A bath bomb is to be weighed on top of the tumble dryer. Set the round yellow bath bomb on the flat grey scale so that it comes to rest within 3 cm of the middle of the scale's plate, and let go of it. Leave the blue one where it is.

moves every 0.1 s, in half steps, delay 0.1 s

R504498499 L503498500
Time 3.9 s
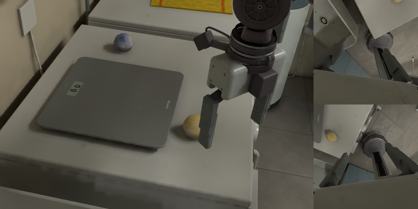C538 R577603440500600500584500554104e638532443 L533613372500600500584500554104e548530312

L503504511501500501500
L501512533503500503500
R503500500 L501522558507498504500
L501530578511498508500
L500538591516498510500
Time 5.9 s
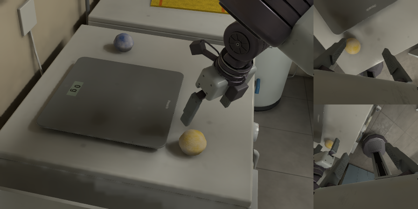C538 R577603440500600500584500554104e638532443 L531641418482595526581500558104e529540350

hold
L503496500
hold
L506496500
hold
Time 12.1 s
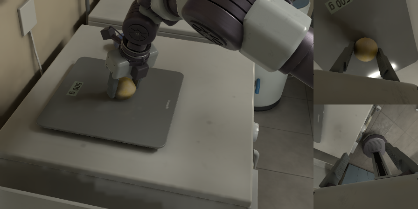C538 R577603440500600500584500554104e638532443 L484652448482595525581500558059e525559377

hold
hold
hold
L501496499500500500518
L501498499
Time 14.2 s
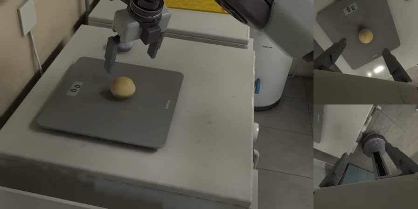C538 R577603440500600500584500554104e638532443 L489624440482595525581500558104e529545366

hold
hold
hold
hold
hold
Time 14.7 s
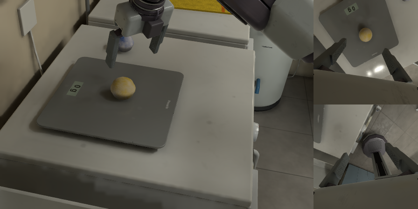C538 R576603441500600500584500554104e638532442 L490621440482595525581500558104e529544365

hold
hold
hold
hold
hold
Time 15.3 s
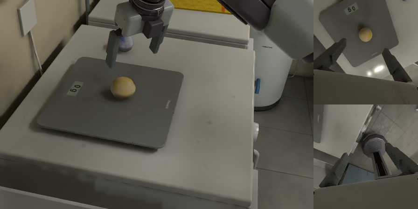C538 R577603441500600500584500554104e638532443 L490621440482595525581500558104e529544365

done
